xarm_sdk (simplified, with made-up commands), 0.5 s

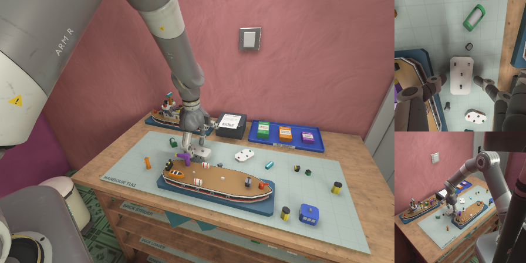R 591 197 52, 6 1 -100, 95 32 6, 61, tips 0 -43 176, 30 125 157, 0 41 178, -30 131 151. Base. Camera 191 -269 505, 56 64 -53, 73 -68 -5
arm.set_servo_cartesian([591.1, 197.5, 51.5, 176.6, 0.3, 108.6])
arm.set_gripper_position(342)
arm.move_thumb(0.0, -43.4, 175.7)
arm.move_index(30.3, 124.7, 157.0)
arm.move_middle(0.0, 41.1, 178.1)
arm.move_ring(-30.3, 130.6, 151.0)
base.move(0.0, 0.0, 0.0)

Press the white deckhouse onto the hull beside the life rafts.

arm.set_servo_cartesian([594.4, 196.9, 37.8, 180.1, -0.2, 109.0])
arm.set_gripper_position(253)
arm.move_thumb(0.0, -34.5, 175.8)
arm.move_index(30.3, 124.3, 157.2)
arm.move_middle(0.0, 34.7, 177.7)
arm.move_ring(-30.3, 124.6, 156.9)
base.move(0.3, 0.0, 0.0)
